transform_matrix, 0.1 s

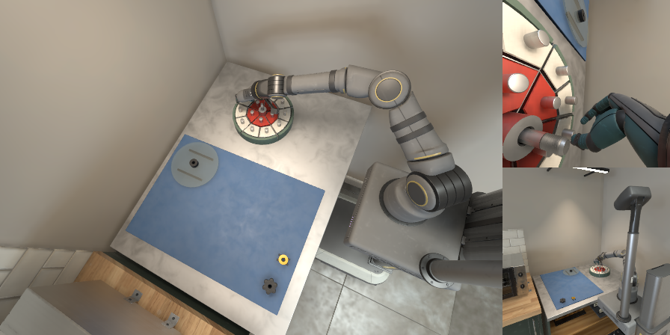R 695 -171 79, 36 -48 -80, 83 55 5, 12, tips 13 21 105, 14 55 106, 5 37 58. Base. Camera 342 320 855, 24 -28 -93, -90 -43 -10
matrix: -0.418 0.834 0.362 0.695 0.684 0.550 -0.478 -0.171 -0.597 0.048 -0.800 0.079; gripper: 0.012; thumb: 0.013 0.021 0.105; index: 0.014 0.055 0.106; middle: 0.005 0.037 0.058
base: 0.000 0.000 0.000

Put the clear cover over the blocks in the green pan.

matrix: -0.378 0.888 0.262 0.704 0.780 0.458 -0.427 -0.128 -0.499 0.043 -0.865 0.090; gripper: 0.017; thumb: 0.013 0.018 0.105; index: 0.013 0.058 0.106; middle: 0.005 0.036 0.061
